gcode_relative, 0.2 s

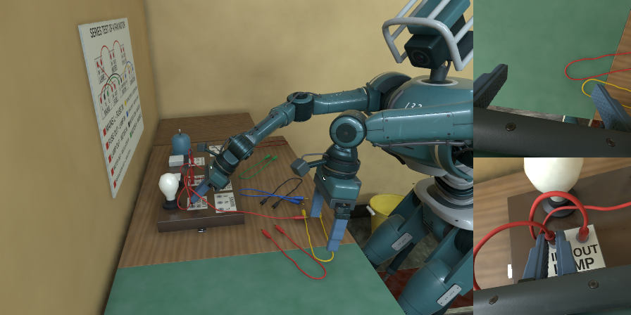R 724 -10 68, 71 2 -70, 2 -100 0, 11. L 443 358 174, 18 -1 -98, 0 -100 1, 110. Base. Camera 644 975 595, -5 -92 -38, -100 7 -5

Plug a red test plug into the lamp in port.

T1 G91 G1 X-0.4 Y0.0 Z-2.1 A0.0 B0.0 C0.0 S0.4
